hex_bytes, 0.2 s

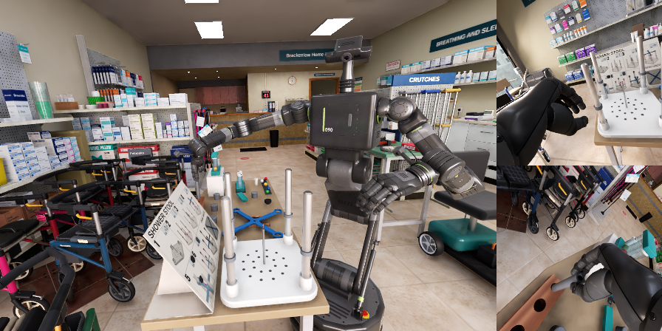R -307 384 1182, 0 100 1, -32 -1 95, 10, tips 14 33 124, 24 57 126, 6 59 125, -9 40 58, -21 40 53. L 312 282 568, -55 82 14, 79 46 41, 11, tips 15 -34 125, 21 -60 125, 4 -60 125, -12 -61 122, -28 -63 110. Base. Camera 552, -1 26 96, 100 4 0

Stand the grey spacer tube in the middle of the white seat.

7E176D6908018046F8FFF8008008008008008008008008007FA8067EE7FF8057EC800800800800800800E0A800800800800800800800800800800800800800800800800800800
